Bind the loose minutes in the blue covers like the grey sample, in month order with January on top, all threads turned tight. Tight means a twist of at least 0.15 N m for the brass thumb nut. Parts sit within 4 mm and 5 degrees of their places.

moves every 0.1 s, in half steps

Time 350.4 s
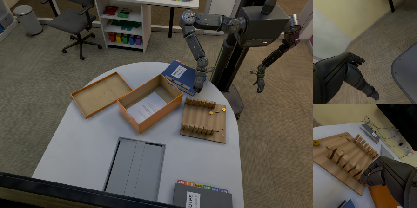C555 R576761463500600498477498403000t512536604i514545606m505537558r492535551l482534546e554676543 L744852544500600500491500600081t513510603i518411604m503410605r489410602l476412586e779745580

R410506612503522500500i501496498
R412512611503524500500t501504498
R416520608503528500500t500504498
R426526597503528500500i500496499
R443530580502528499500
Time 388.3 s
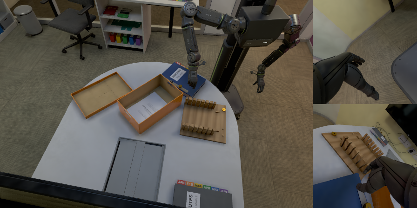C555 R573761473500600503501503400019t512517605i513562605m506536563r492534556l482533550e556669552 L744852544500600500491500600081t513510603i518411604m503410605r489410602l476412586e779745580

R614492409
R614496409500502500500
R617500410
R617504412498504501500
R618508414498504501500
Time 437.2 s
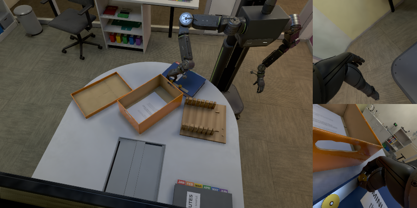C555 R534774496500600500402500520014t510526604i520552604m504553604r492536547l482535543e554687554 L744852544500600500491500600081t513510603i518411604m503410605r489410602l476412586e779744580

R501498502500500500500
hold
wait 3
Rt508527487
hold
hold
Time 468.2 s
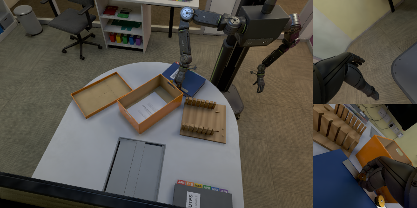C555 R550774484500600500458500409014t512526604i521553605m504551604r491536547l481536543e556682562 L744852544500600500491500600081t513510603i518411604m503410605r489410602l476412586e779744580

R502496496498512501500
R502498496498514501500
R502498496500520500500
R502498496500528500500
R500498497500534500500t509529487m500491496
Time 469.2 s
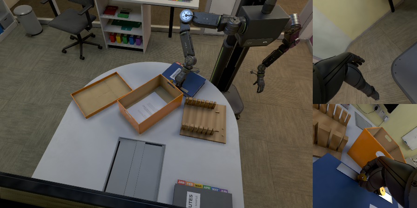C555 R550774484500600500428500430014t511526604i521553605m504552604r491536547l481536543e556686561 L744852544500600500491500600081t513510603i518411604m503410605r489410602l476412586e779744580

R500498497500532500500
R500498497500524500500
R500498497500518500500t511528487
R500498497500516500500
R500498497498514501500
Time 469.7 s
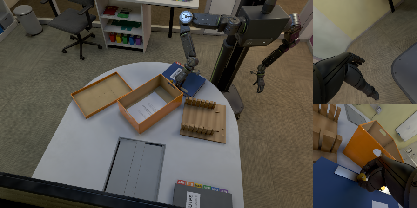C555 R550774484500600500419500441014t511526604i521553605m505552604r491536547l481536543e555688559 L744852544500600500491500600081t513510603i518411604m503410605r489410602l476412586e779744580

R500498497498514501500
R500498497500514500500
R500498497500514500500
R500498497500514500500
R500498497500514500500
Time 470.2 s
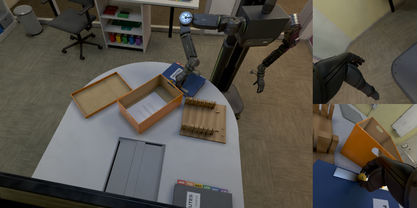C555 R550774484500600500414500448014t511526604i521553605m505552604r491536547l481536543e555688558 L744852544500600500491500600081t513510603i518411604m503410605r489410602l476412586e779744580

R500498497500514500500t512529487
R500498497500514500500
R500498497500514500500
R500498497500514500500
R500498497500512500500
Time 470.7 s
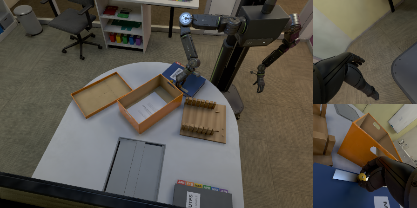C555 R550774484500600500410500456014t511526604i521553605m505552604r491536547l481536543e554689556 L744852544500600500491500600081t513510603i518411604m503410605r489410602l476412586e779744580

R500498497500512500500
R500498497500514500500
R502500499500498500500
hold
hold
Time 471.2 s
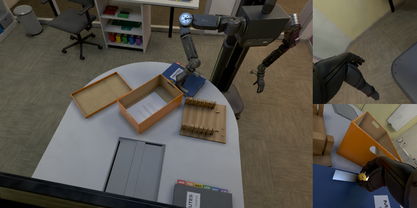C555 R550774484500600500410500457014t512526604i521553605m505552604r491536547l481536543e554689555 L744852544500600500491500600081t513510603i518411604m503410605r489410602l476412586e779744580

hold
hold
R500498497500488500500t512528487i496486495
R499496496500476500500
R499496496500476500500
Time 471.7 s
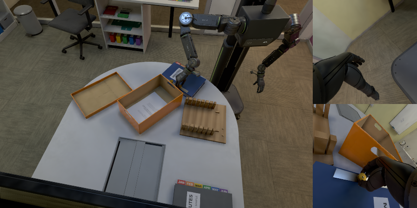C555 R550774484500600500413500450014t513526604i519554605m504552604r491536547l481536543e554688556 L744852544500600500491500600081t513510603i518411604m503410605r489410602l476412586e779744580

hold
Rt511529486
hold
hold
R502500499
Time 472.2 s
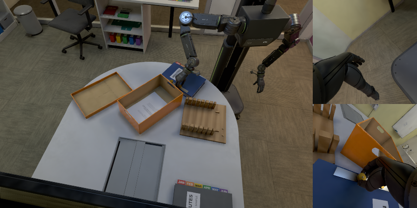C555 R550774484500600500416500446014t514525604i519554605m504551604r491536547l481536543e555688558 L744852544500600500491500600081t513510603i518411604m503410605r489410602l476412586e779744580

Rt509529485
hold
hold
R502500499500500500500t508529486i498485494
hold
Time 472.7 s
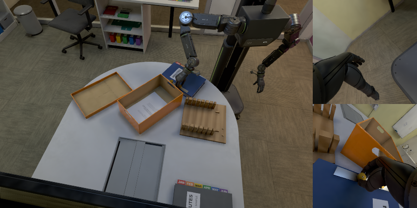C555 R550774484500600500416500446014t514526604i519554605m504551604r491536547l481536543e555688558 L744852544500600500491500600081t513510603i518411604m503410605r489410602l476412586e779744580

hold
hold
R502500499500500500500t507528487
hold
hold
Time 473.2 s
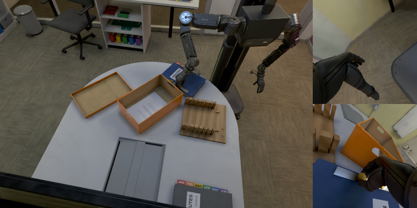C555 R550774484500600500416500446014t514526604i518554605m504551604r491536547l481536543e555688558 L744852544500600500491500600081t513510603i518411604m503410605r489410602l476412586e779744580

hold
hold
Rt504516494i500491497m500495498
Rt500502500i500499500m500499500
Rt500499500i500501500m500501500
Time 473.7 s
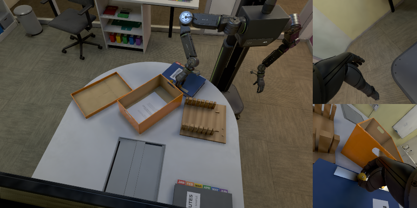C555 R550774484500600500416500446016t513525604i519555605m504552604r491536547l481536543e555688558 L744852544500600500491500600081t513510603i518411604m503410605r489410602l476412586e779744580

Rt501499500i499502500m500501500
Rt501499500i499502500m500502500
Rt501498500i499502500m500502500
Rt501492500i500506500m500508500r500500501l500500501
Rt500493500i501505500r500498505l501498504
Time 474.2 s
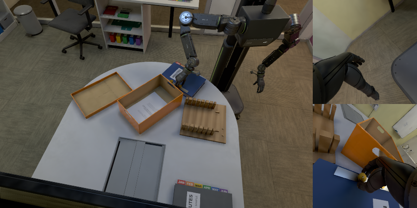C555 R550774484500600500416500446027t513519604i518561605m504558604r491536548l481535543e555688558 L744852544500600500491500600081t513510603i518411604m503410605r489410602l476412586e779744580

Rt499496500i501502500r500499504l500499503
Ri501500500m501502500l501498504
R500488500r501498503l500500502
R497468500500496500500m501500500r501498503
R493458501500488500500l500500501
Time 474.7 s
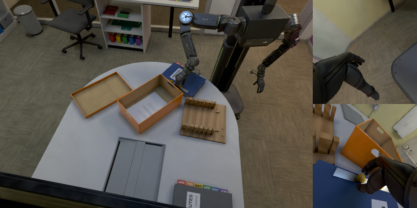C555 R550772484500600500416500445032t513517604i519562605m505562604r492533553l482534548e555687559 L744852544500600500491500600081t513510603i518411604m503410605r489410602l476412586e779744580

R486466505500474500500m500500501r500501502l501499502
R481482512500462500500
R478494517500454500500
R476498518498452501500
R476498518498450501500
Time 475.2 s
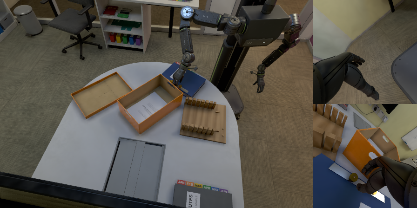C555 R546769486500600500433501425032t512517604i519562605m505562605r492534555l482533550e557683565 L744852544500600500491500600081t513510603i518411604m503410605r489410602l476412586e779744580

R476498518498450501500
R476498518500450500500
R476498518500450500500
R476498518500450500500
R476498518498450501500
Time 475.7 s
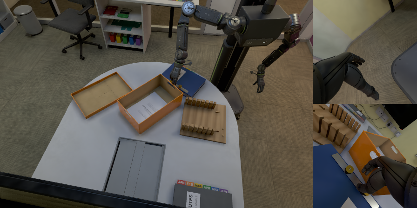C555 R541769490500600500462501407032t512517604i519562605m505562605r492534555l482533550e558675565 L744852544500600500491500600081t513510603i518411604m503410605r489410602l476412586e779744580

R477498516498452501500
R477498516498452501500
R477498516500450500500
R479500516500450500500
R481502517500452500500
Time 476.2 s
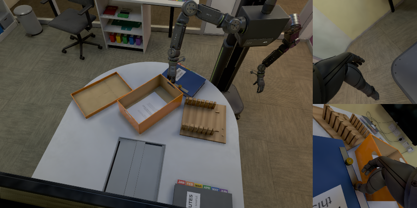C555 R536769493499600500494500400032t512517604i519562605m505562605r492534555l482533550e557665553 L744852544500600500491500600081t513510603i518411604m503410605r489410602l476412586e779744580

R484510515499460498500
R490526513499472498500
R495534506
hold
hold
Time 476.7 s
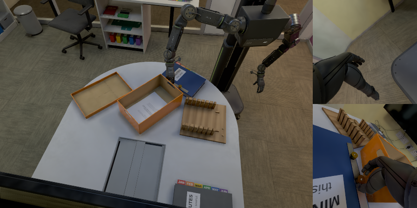C555 R534773495500600499510499400032t512517604i519562605m505562605r492534555l482533550e556668548 L744852544500600500491500600081t513510603i518411604m503410605r489410602l476412586e779744580

R503504500501500502500
R503500500
hold
hold
R501500504t500504500i500496500m500495500
R501500507t500510500i500490500m500489500
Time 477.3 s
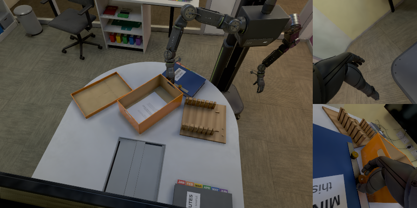C555 R534774495500600500510500400030t513518604i519561605m505561606r492534555l482533550e556668548 L744852544500600500491500600081t513510603i518411604m503410605r489410602l476412586e779744580

Rt500511500i500489500m500489499
R502500503t501505499i500500499m500499499
Rt502514495i499498498m500498497r500500498l500500498
Rt503524490i499492496m499492495
Rt503525489i499490496m499490495r500500497
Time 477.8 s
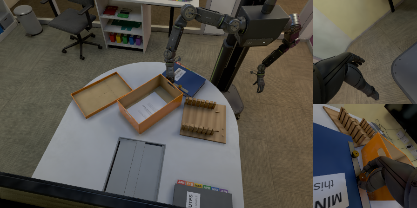C555 R534774496500600500509500400016t513525603i519555604m505553604r492534554l482533548e556668548 L744852544500600500491500600081t513510603i518411604m503410605r489410602l476412586e779744580

Rt503527489i499486496m499487495l501500498
Ri498486496r500500498
R503498498r500500498l500500498
Rt503528488r500500498l500500498
R502498499500502500500m501490495r499500498
R502498499500510500500
R503498498500520500500r500501498l500501499
